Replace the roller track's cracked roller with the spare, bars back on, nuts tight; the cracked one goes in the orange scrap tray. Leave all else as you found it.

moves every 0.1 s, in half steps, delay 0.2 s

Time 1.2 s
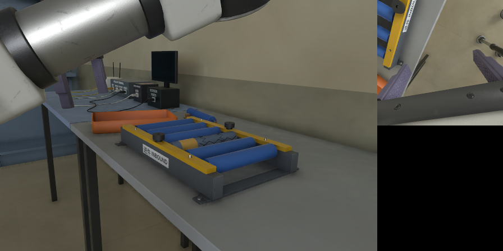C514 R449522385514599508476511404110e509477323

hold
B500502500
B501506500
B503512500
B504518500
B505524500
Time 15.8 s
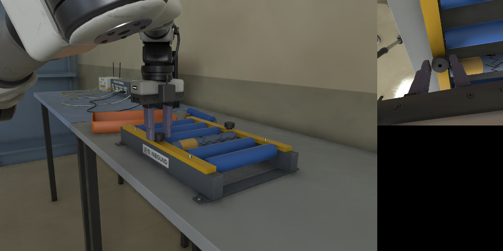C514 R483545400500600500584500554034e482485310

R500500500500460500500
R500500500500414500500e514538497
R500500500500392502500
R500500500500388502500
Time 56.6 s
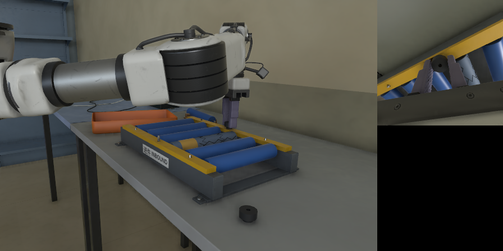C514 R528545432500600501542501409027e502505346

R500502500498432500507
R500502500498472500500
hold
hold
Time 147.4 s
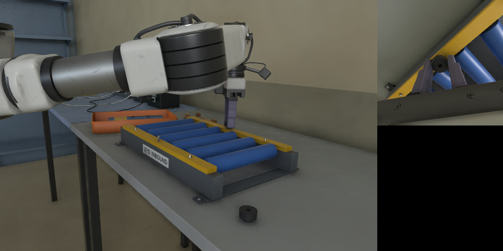C514 R528545432499600500496500400027e502500346

R500500500500614498500e496482500
R500500500500614498500
R500500498500612498500e496480500
R500500498500612496500
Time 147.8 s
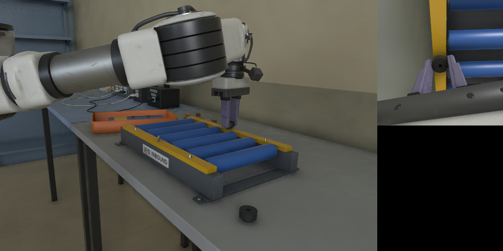C514 R528545432499600500424499435027e501497346

R500500498500612496500e494476497
R500500498500612496500
R500500498500612498500e494476501
R500498498500612498500
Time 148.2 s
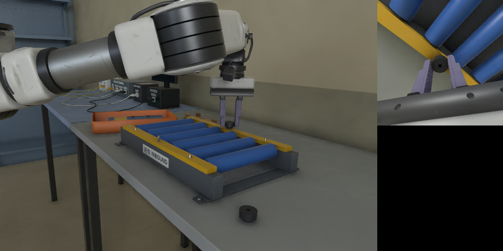C514 R528545432499600500401499511027e500493346

R500498498500614498500e492472501
R500498498498614498500
R500498498498612498500
R500498498498612498500e500500500
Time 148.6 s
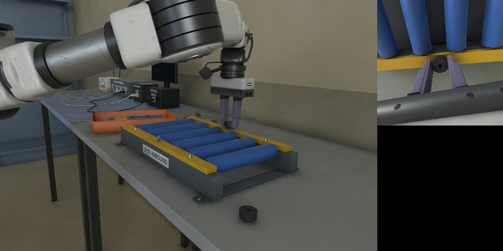C514 R528545432499600501441499580027e499488346

R500498500498612498500
R500498500500612498500
R500498500500612498500e500500500
R500498500498614498500
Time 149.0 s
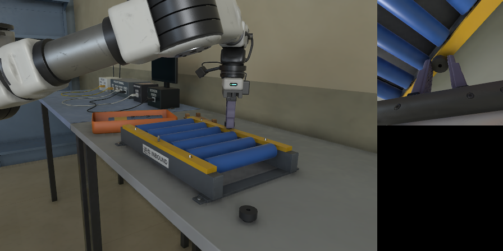C514 R528545432499600500518500598027e498487346

R500498500500614496500
R500498500500612496500e492474503
R500498500500604498510
R502498500500568498507
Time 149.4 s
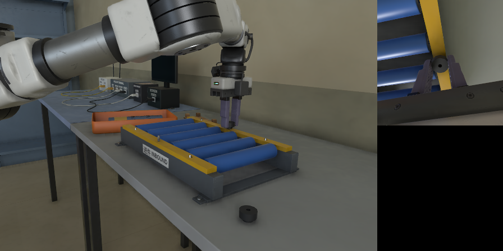C514 R528545432499600500585501553027e498486346

R502498500500520498500
R502498500500460498500e500502498
R500500500498414498500
R500502500498392500500
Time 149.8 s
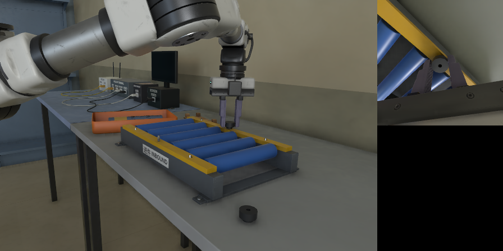C514 R528545432499600500600501507033e497484347

R500502500498388502500e508524499
R500500500500388502500
R498500500500388500500e506522497
R500502500500388500500
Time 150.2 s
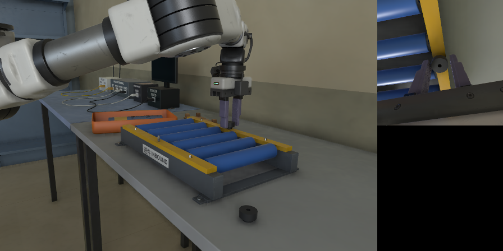C514 R528545432500600500571500570034e499488346

R500500498498388502500e504518498
R500500500498388502500
R500500500498388502500e504516500
R500502500500388502500
